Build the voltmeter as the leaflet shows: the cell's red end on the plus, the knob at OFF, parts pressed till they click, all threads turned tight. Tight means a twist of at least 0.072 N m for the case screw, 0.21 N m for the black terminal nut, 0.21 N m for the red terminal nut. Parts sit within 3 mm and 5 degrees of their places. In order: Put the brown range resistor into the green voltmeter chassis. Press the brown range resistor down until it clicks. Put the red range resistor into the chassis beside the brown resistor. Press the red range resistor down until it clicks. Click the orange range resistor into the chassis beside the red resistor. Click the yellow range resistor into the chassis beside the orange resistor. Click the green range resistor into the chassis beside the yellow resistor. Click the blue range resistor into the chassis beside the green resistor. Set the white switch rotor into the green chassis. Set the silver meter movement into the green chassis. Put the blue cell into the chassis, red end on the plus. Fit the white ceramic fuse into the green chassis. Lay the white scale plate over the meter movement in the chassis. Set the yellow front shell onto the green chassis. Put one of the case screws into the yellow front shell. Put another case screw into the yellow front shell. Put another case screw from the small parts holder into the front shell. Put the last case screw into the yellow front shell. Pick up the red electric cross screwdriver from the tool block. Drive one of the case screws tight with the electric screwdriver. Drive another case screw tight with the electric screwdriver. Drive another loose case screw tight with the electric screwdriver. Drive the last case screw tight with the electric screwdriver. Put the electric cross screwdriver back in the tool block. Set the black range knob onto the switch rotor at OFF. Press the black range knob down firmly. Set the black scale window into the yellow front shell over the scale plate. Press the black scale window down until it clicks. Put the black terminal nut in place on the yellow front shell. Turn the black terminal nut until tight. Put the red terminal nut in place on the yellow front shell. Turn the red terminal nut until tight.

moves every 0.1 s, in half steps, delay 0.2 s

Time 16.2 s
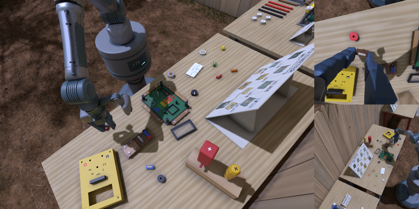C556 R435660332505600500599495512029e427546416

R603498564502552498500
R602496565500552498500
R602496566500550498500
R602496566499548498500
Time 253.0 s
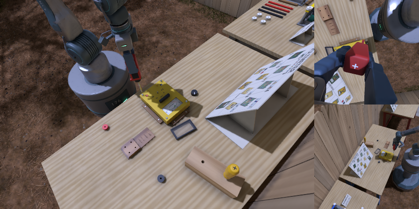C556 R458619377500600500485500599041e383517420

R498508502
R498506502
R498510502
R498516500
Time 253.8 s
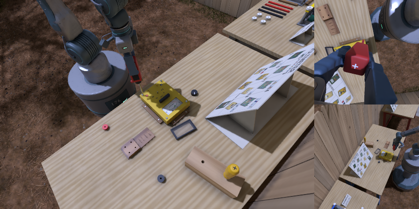C556 R459621377501600497485503599041e383517420

hold
hold
hold
hold
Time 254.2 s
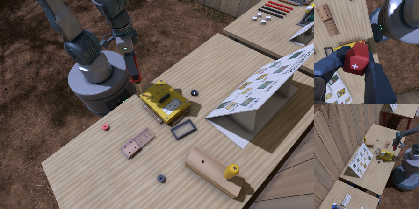C556 R459621377501600498485502599041e383517420

hold
hold
hold
hold
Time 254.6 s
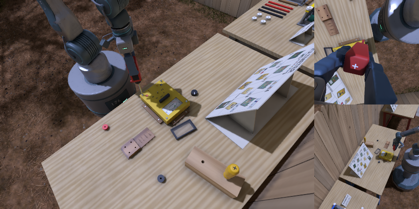C556 R459621377500600499485501599041e383517420

hold
hold
hold
hold
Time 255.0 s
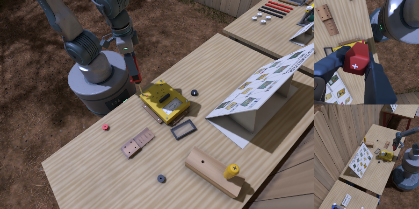C556 R459621377500600499485501599041e383517420

hold
hold
hold
hold
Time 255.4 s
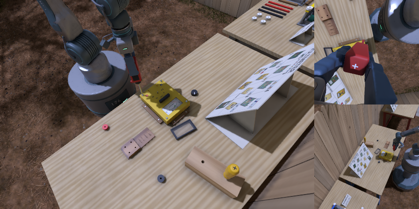C556 R459621377500600499485501599041e383517420

hold
hold
hold
hold
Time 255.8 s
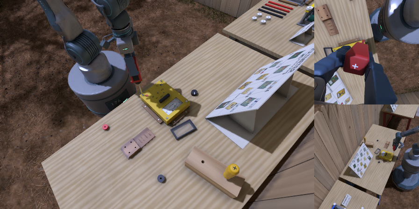C556 R458622377500600499485501599041e384517419

hold
hold
hold
hold
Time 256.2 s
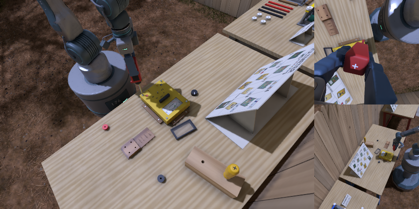C556 R459622377500600498485502599041e384517419

hold
hold
hold
hold
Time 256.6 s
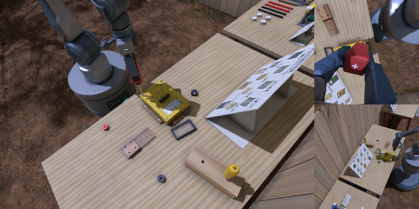C556 R458622377500600498484502599041e384517419

hold
hold
hold
hold
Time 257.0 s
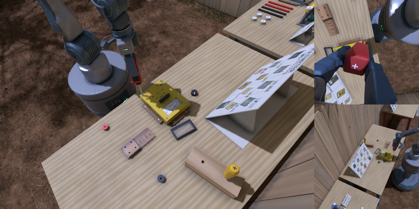C556 R459622377499600498484502599041e384517419

hold
R497508504
hold
hold
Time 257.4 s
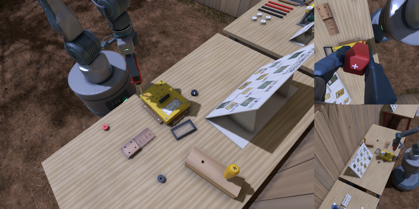C556 R459622377499600498482502598041e384517419

hold
R495504503502498498500
R496500501502492500500
R498498502
